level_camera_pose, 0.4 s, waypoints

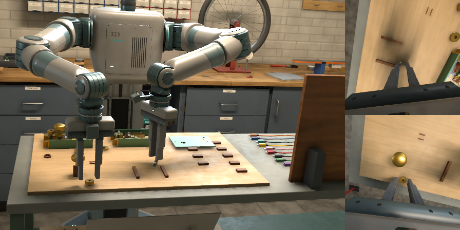R -198 555 1226, 0 100 0, 94 0 34, 36. L -14 552 1407, 0 100 0, -64 0 77, 24. Base. Camera 1481, 2 28 96, 100 -7 0
R451639557500600500594500534036 L497638602500600500436500577024 B500500500

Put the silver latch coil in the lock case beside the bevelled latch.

L497638602500600500404500527024
